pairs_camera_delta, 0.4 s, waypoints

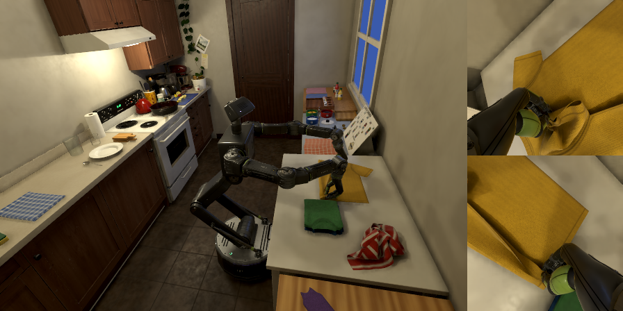R 532 217 1420, -53 63 57, 80 59 10, 0, tips 13 48 120, 17 59 126, 3 56 125, -12 51 122, -28 53 109. L 680 68 1655, -31 76 56, -92 -40 3, 0, tips 17 -52 119, 25 -58 126, 4 -51 123, -12 -49 122, -28 -51 109. Base. Camera 1795, -11 -86 -49

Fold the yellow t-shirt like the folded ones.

R: position x=+3 y=+1 z=-1 rotation rx=-0.8 ry=+1.3 rz=-2.2 thumb thumb_x=+5 thumb_y=+13 thumb_z=-6 index index_x=+3 index_y=-15 index_z=-6 middle middle_x=+2 middle_y=-8 middle_z=-3 ring ring_x=+0 ring_y=+2 ring_z=+0 little little_x=+0 little_y=+1 little_z=+0 | L: position x=+3 y=+0 z=+0 rotation rx=-0.6 ry=+0.8 rz=-1.2 thumb thumb_x=+1 thumb_y=-10 thumb_z=-6 index index_x=-5 index_y=+15 index_z=-6 middle middle_x=+0 middle_y=+2 middle_z=-1 ring ring_x=+0 ring_y=-3 ring_z=+0 little little_x=+0 little_y=-3 little_z=+0 | base forward=+0 left=+0 turn_left=+0.0
